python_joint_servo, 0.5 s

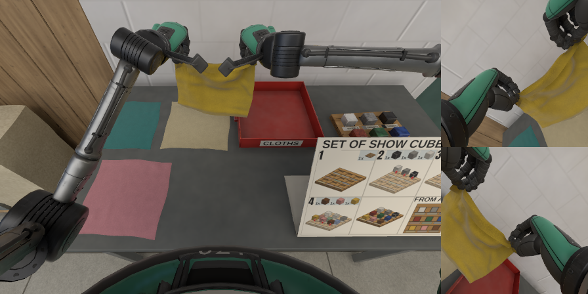R joints 91 42 -102 108 18 -55 78, 590 -75 305, 50 -1 -87, 84 26 48, 0, tips 15 49 120, 22 54 125, 4 54 125, -12 50 122, -28 52 109. L joints 29 17 -25 109 4 -65 17, 590 102 311, 50 1 -87, -84 24 -48, 0, tips 15 -44 121, 21 -56 125, 5 -53 124, -12 -51 122, -27 -53 109. Torso joints 393. Base. Head 0 54. Camera 79 0 621, 58 0 -82, 0 -100 0
right.servo_j([1.585, 0.733, -1.774, 1.877, 0.316, -0.965, 1.364])
right.gripper.move(0.000)
right.move_thumb(0.015, 0.049, 0.120)
right.move_index(0.022, 0.054, 0.125)
right.move_middle(0.004, 0.054, 0.125)
right.move_ring(-0.012, 0.050, 0.122)
right.move_little(-0.028, 0.052, 0.109)
left.servo_j([0.511, 0.294, -0.442, 1.907, 0.072, -1.135, 0.290])
left.gripper.move(0.000)
left.move_thumb(0.015, -0.044, 0.121)
left.move_index(0.021, -0.056, 0.125)
left.move_middle(0.005, -0.053, 0.124)
left.move_ring(-0.012, -0.051, 0.122)
left.move_little(-0.027, -0.053, 0.109)
torso.move(0.393)
base.move(0.000, 0.000, 0.000)
head.move(-0.001, 0.942)

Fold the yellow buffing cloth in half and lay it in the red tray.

right.move_thumb(0.018, 0.065, 0.112)
right.move_index(0.020, 0.041, 0.119)
right.move_middle(0.004, 0.048, 0.122)
right.move_little(-0.028, 0.053, 0.109)
left.move_thumb(0.018, -0.063, 0.112)
left.move_index(0.020, -0.042, 0.119)
left.move_middle(0.005, -0.048, 0.122)
left.move_little(-0.028, -0.053, 0.109)
head.move(-0.004, 0.940)
